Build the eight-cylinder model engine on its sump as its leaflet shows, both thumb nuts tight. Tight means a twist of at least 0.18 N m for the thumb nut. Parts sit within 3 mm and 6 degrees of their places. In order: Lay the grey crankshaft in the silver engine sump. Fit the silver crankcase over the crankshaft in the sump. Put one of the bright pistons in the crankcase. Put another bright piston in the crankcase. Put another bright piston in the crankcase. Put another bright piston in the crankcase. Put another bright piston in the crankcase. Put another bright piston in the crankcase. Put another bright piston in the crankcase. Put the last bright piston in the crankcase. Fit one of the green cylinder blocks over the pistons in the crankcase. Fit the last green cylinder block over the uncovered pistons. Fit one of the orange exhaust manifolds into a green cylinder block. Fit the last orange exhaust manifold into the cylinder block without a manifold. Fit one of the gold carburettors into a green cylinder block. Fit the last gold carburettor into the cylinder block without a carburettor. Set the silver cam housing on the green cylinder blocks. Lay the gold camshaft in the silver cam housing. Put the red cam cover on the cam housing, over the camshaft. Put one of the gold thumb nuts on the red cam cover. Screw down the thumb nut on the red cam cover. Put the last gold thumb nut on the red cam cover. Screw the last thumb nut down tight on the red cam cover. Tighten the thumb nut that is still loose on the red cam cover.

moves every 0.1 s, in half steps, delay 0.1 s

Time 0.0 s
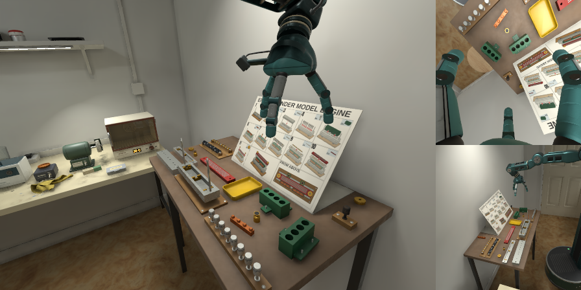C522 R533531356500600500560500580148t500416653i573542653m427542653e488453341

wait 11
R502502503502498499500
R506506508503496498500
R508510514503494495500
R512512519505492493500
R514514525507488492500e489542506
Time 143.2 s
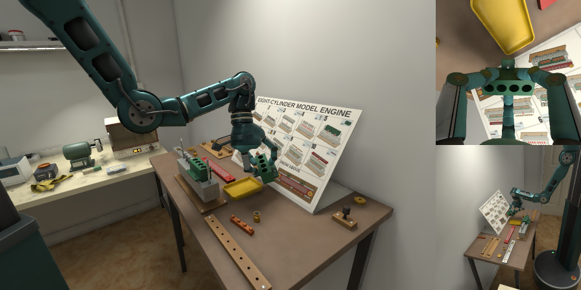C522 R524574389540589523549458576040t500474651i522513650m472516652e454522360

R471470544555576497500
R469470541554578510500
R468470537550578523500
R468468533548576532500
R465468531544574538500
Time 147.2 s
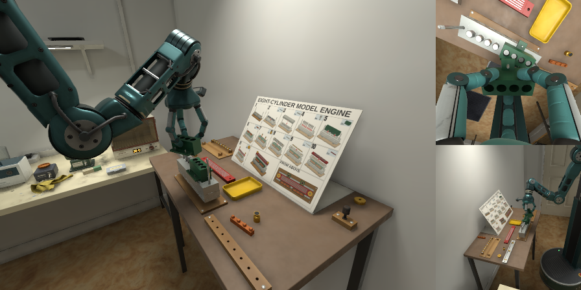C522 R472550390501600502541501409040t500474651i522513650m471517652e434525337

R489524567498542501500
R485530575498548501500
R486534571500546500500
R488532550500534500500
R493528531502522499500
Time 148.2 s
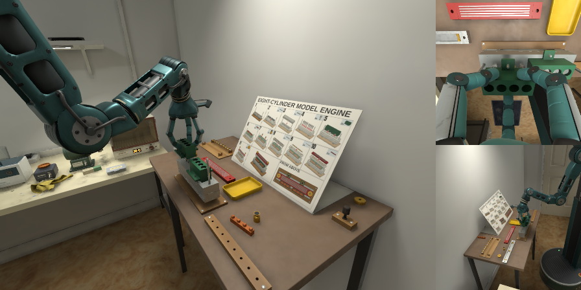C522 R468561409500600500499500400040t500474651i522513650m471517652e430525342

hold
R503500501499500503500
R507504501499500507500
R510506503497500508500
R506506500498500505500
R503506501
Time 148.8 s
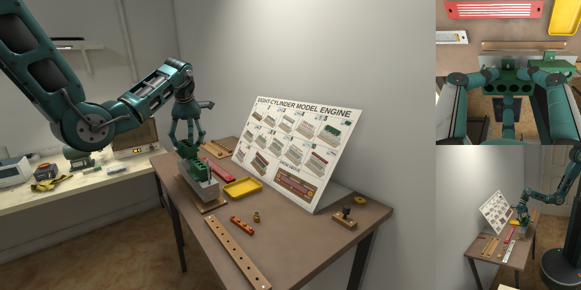C522 R469562410496600499499499400040t500474651i522513650m471517652e432524343

R499508498
R497508499
R498508501
R500508500
hold
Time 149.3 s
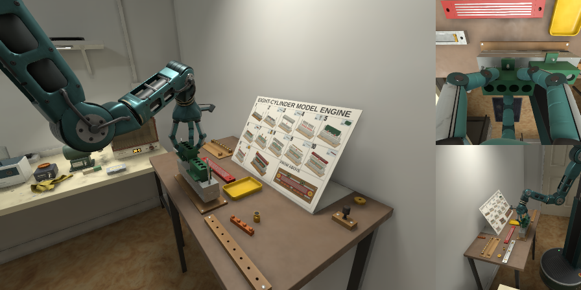C522 R469564410496600499499499400040t500474651i522513650m471517652e432524343

hold
hold
hold
hold
hold
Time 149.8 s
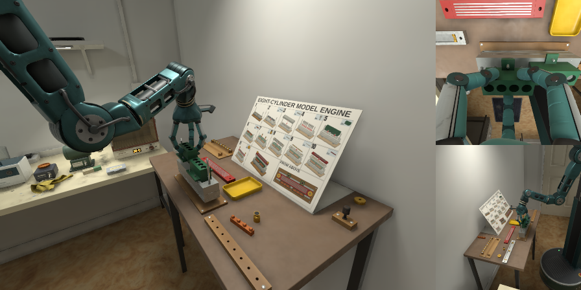C522 R469565409496600499499499400040t500474651i522513650m471517652e431524343

hold
R497498499
hold
hold
R500498500
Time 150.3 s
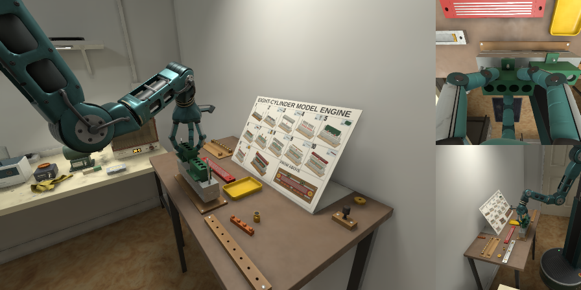C522 R469565409496600499499499400040t500474651i522513650m471517652e431524343

R500504500t500502499i496498498m511494496
R500518500t500501500i498499499m510494497
R500528500t500500499m509495497
R500530500t500499500i499499500m508495498
R500522500m507496498
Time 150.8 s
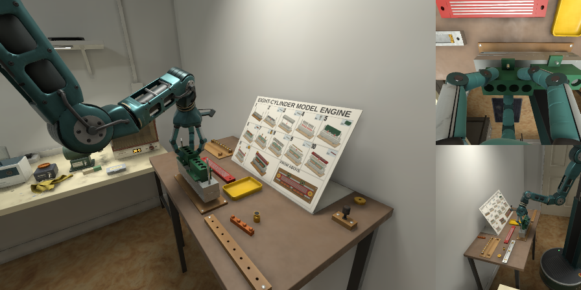C522 R469569410496600499499499400041t500473651i522513650m471517653e431525342

Ri499500500
R500500500
Ri499500500
hold
R500500500t500499500i501500500m506497498
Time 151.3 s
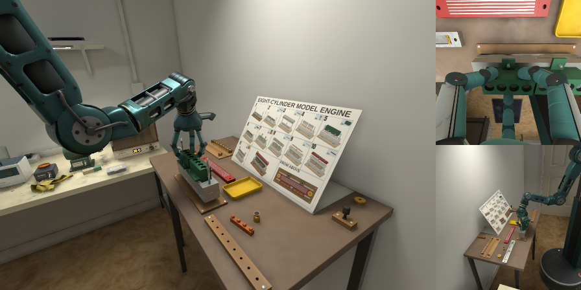C522 R469571410496600499499499400042t500472651i523513651m471517653e431525342

Rt500496501i504502501m502499499
Rt500492501i508504501m498501499
Rt500492501i508505501m496502500
Rt500494501i507504501
Ri503502500
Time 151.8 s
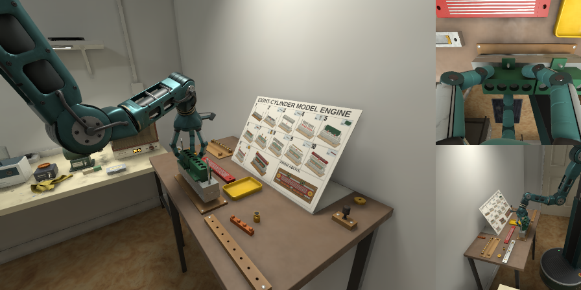C522 R469571410496600499499499400055t500464652i530518652m469518652e431525342

hold
hold
R499482498t500495500i505503500m495503500
R501462497t500489500i510506500m491505500
R513448484503506501500t500485500i514508500m487508500
R527444465504514500500t500486500i513507500m487507500
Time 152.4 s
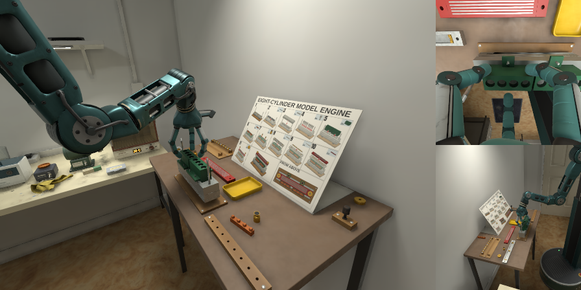C522 R469568409496600499499499400067t500458653i536521652m464521653e431525342

R543440441508526499500
R556436425509534496500
R566440412511540495500
R568450407511542495500
R571462404510542494500
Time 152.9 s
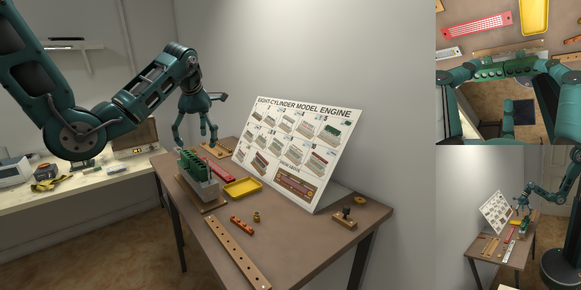C522 R481552394499600508476507403096t500444653i549528652m451528653e431526336

R572476401510544492500
R572498401510544492500
R571522404510544492500
R566554412507540491500
R558582424504534490500
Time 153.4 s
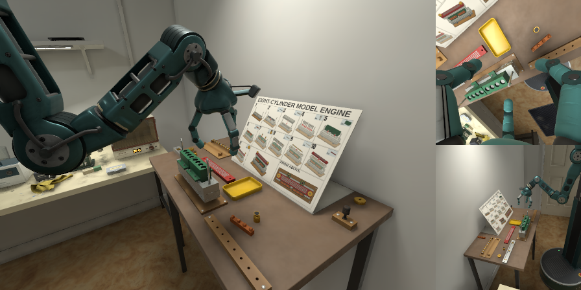C522 R499548370509598517442519421096t500444653i549528652m451528653e429527328

R543608441503526492500
R531624459501520493500
R520626475500512496500
R511614485500508496500
R503588492
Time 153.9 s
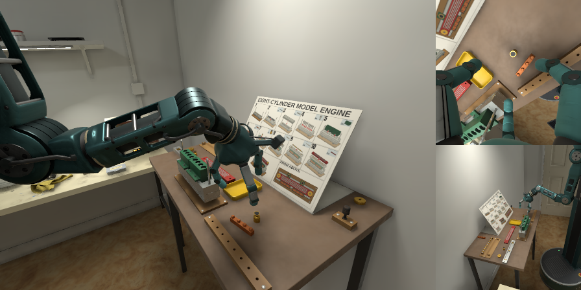C522 R510574356518597518428525435096t500444653i549528652m451528653e422528324

R498562496
R500534500
hold
hold
hold
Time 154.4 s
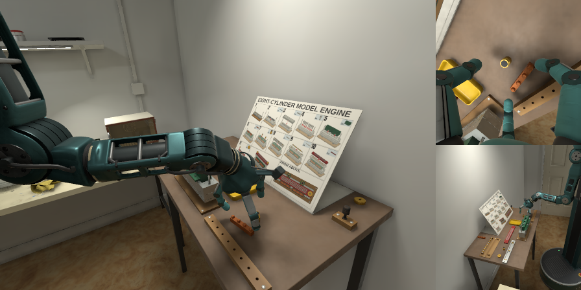C522 R511588355519597517427526437096t500444653i549528652m451528653e422528324

R500512500
R500524500
R500530500
R500528500
R500516500
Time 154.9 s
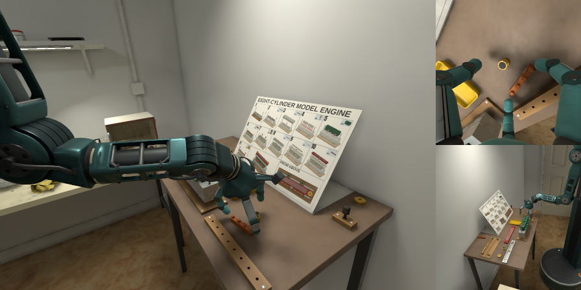C522 R510592355519597517427526437096t500444653i549528652m451528653e422528324

hold
R500500500
hold
Rt500503500i497498500m502499500
Rt500508500i493496500m507496500
R500500500500502500500t500501500i498499500m501499500
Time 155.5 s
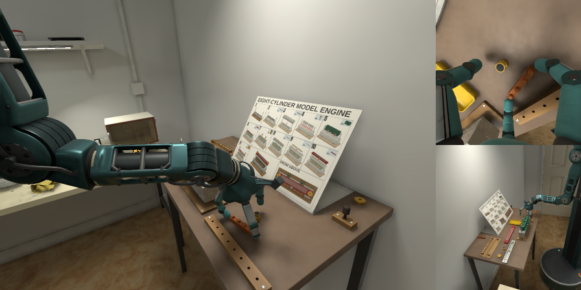C522 R510594355519597517427526437094t500445653i548527652m452528653e423528324

Rt500504500i494496500m506496500
Ri498499500m502499500
Rt500505500i496497500m504498500
Rt500505500i501500500m500500499
Rt500502500i497498500m503498500
